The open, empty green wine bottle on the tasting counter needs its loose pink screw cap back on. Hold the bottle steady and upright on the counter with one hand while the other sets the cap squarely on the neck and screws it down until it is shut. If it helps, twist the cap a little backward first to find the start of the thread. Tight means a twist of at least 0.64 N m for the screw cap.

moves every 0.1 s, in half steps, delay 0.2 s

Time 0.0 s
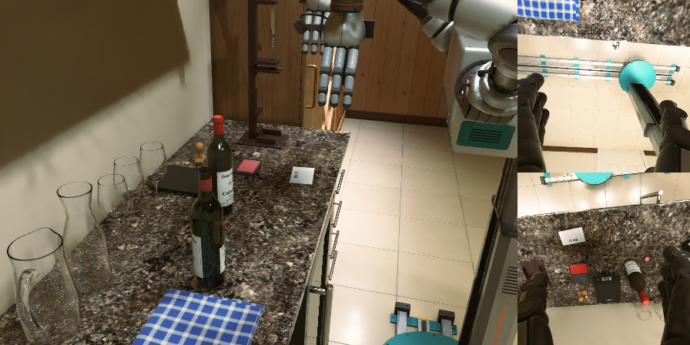C527 R540572587500600500472500404126t500425645i523574647m500574647r477574647e589530655 L540574488500600500528500596126t500576645i523426647m500426647r477426647e598536432

hold
B500503501
B500512505
B500524510
B500536515
B500545519
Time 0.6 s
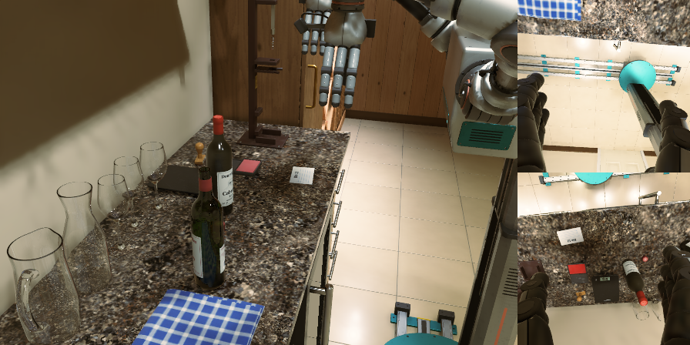C527 R539572584500600499473499404126t500425645i523574647m500574647r477574647e588530653 L540573485500600499527501596126t500576645i523426647m500426647r477426647e599536430

B501553522
B502559524
B503562525
B505563525
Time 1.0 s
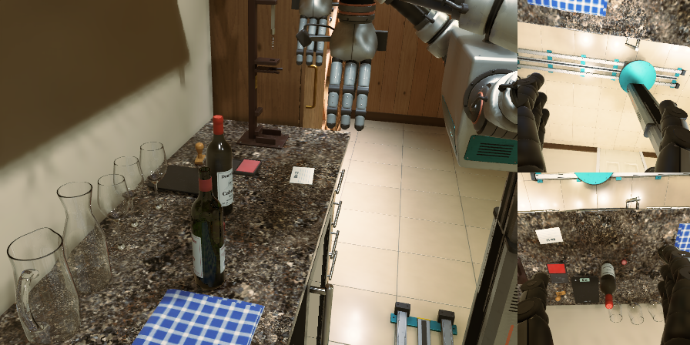C527 R532572554500600500479500402126t500425645i523574647m500574647r477574647e578530630 L539574456500600500521500598126t500576645i523426647m500426647r477426647e601536408

B506561525
B506557524
B507552522
B507544519
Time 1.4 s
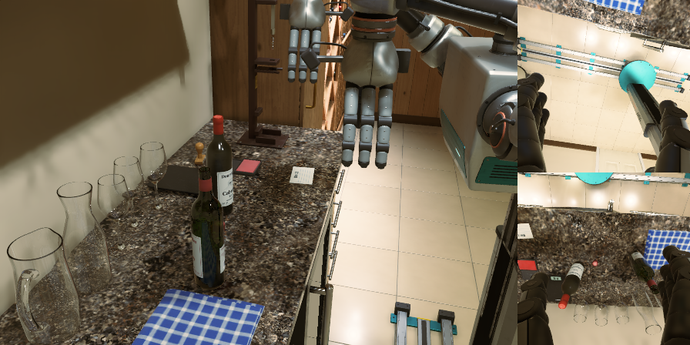C527 R524572518500600500487500401126t500425645i523574647m500574647r477574647e564530597 L538574420500600500513500599126t500576645i523426647m500426647r477426647e604536378

B506535515
B504524510
B502512505
hold
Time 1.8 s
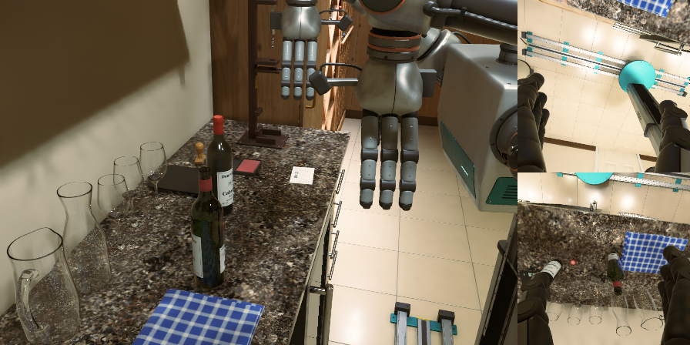C527 R519572492500600501492501400126t500425645i523574647m500574647r477574647e554530572 L538575395500600501508499600126t500576645i523426647m500426647r477426647e607536356

hold
hold
hold
hold
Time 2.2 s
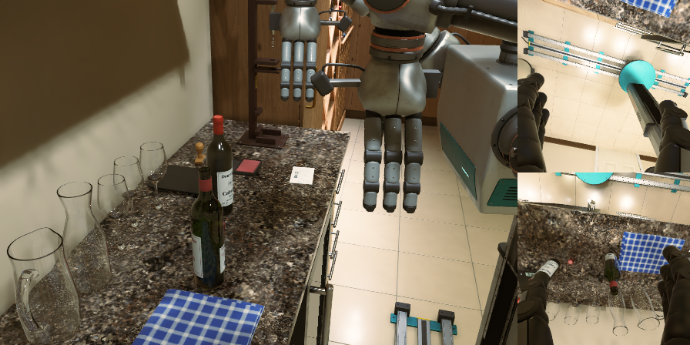C527 R519572492500600500492500400126t500425645i523574647m500574647r477574647e552530568 L539574395500600500507500600126t500576645i523426647m500426647r477426647e608536353

hold
hold
hold
hold
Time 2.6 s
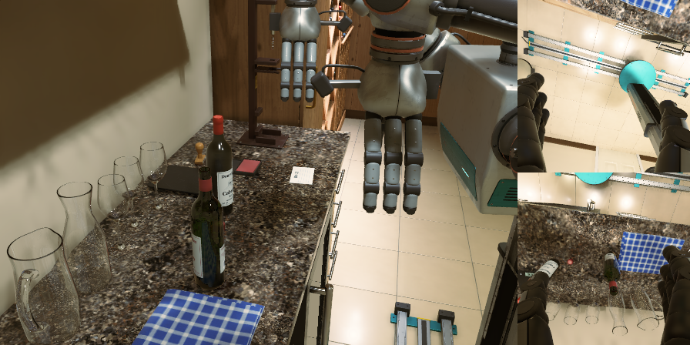C527 R519572491500600500492500400126t500425645i523574647m500574647r477574647e552530569 L538574394500600500507500600126t500576645i523426647m500426647r477426647e608536353

R497510507500502500500t500505500i500495500m500495500r500495500 L499504506502502505500t500495500i500505500m500505500r500505500
R490522511500506500500t500511500i500489500m500489500r500489500 L498514510504502511500
R481538522502510501500t500511500i500489500m500489500r500489500 L494524517508504517500t500495500i500505500m500505500r500505500
R473554534502514501500t500510499i500489499m500489499r500489499 L492532527511508523500t500499500i500499500m500499500r500499500
